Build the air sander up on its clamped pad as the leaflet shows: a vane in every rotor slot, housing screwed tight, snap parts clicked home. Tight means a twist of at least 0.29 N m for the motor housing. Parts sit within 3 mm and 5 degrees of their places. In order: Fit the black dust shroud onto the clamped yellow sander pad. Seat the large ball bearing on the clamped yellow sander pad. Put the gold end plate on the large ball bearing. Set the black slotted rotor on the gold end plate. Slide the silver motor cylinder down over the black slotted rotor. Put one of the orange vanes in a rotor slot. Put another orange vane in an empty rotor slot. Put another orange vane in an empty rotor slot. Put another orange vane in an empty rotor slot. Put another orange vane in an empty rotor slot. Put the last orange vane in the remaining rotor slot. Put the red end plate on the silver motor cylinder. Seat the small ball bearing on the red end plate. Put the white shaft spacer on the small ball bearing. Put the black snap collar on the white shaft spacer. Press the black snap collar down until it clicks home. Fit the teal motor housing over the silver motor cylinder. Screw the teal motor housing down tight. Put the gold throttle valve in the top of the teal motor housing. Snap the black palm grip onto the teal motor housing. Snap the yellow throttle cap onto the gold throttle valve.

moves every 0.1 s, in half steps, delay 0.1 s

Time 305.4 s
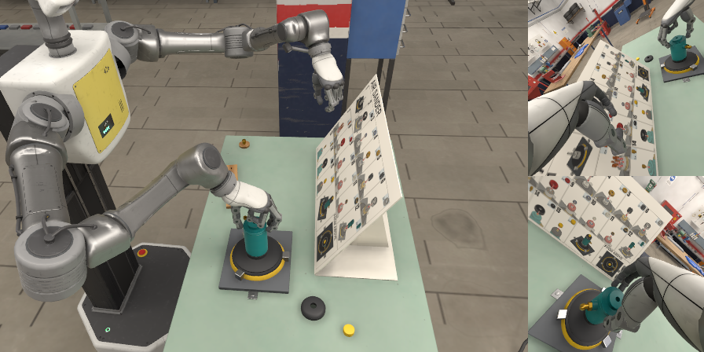C542 R488691422499600499600501501059t512511634i526586635m506586635r489546560e405633353 L538664512500600500458500591014t516471622i518428624m507453580r489456571e471646592

R498496500502406500500t500501500r500498507
R498496500502410500500r500499506e507446504
R498496500502414500500
R498494500502416500500
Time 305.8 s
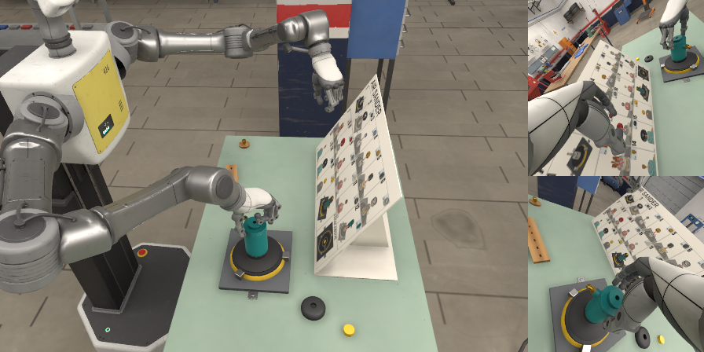C542 R487692422499600499575501566065t512510634i526591635m506591635r489543569e401621352 L538664512500600500458500591014t516471622i518428624m507453580r489456571e471646591

R496496501502410501500e556502525
R497496503502400501500
R497494505502396501500
R497496505500396502500
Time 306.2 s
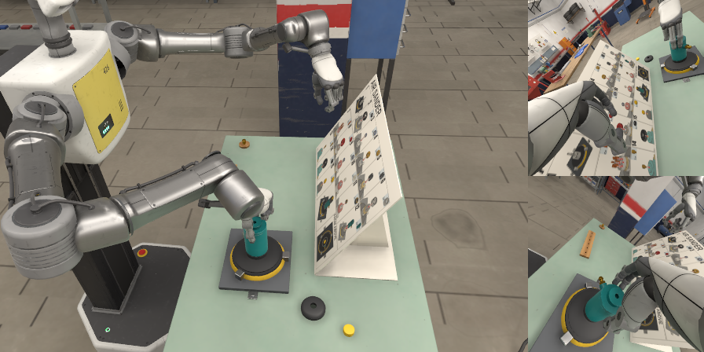C542 R487691421501600499518500598065t512510634i526591635m506591635r489543571e411621356 L538664512500600500458500591014t516471622i518428624m507453580r489456571e471646591

R497498505499394502500e589528558 Le503498495
R497498503499396502500
R497496503499406502500
R497496503499418502500t500501500i500498500m500499500e563508554
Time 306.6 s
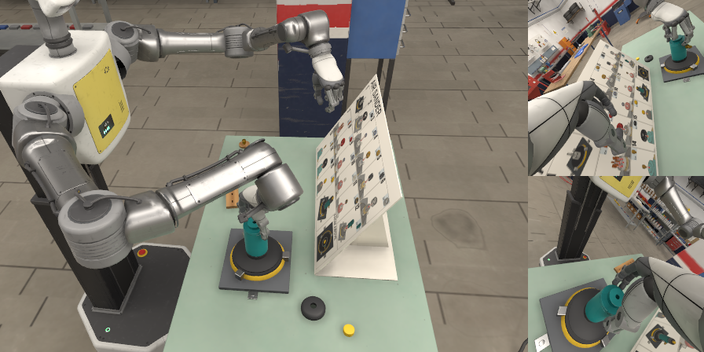C542 R487691421501600500452500588065t512510634i526591635m506591635r489543571e427627366 L539664512500600500458500591014t516471622i518428624m507453580r489456571e471646592

R496498501497436503500t501505500i500495500m500495500
R496498501496456501500
R496498501498476500500t501505500i500495500m500495500
Rt501504500i500495500m500495500
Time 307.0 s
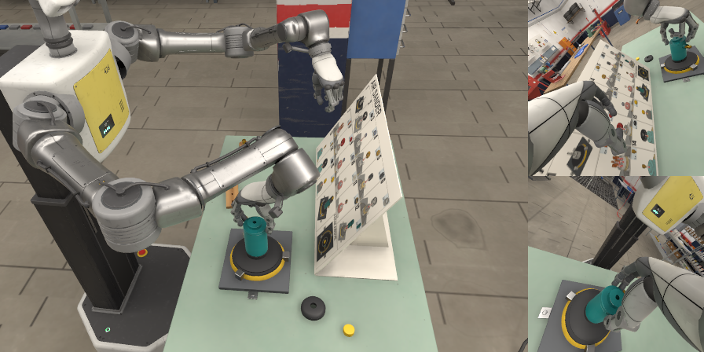C542 R487691421500600500412500548057t513514634i526587635m506588635r489543571e435628374 L539664512500600500458500591014t516471622i518428624m507453580r489456571e471646592

Rt501504500i500495500m500495500
Rt500502500i499499500m500499500
R499498502500512500500t500509499i499496500m500497499r500501499
R499498502500528500500t501516498i499493499m500494498r500500497
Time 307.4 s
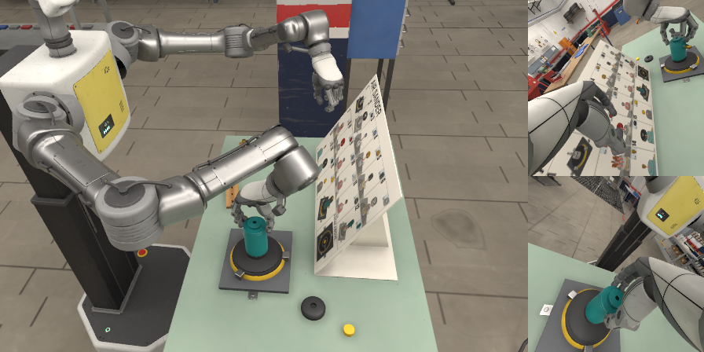C542 R487691421500600500411500545053t513515634i526584636m506585636r489543571e436628374 L538664512500600500458500591014t516471622i518428624m507453580r489456571e471646592

R498498500500548500500t501518498i499492499m500492498r500500497
R498498500500566500500t501519497i499490498m500491498r500500497e467496467
R496498501500582498500t501518497r500500497
R496500501500594498500t501518497r500500497e438486450 Le502502493
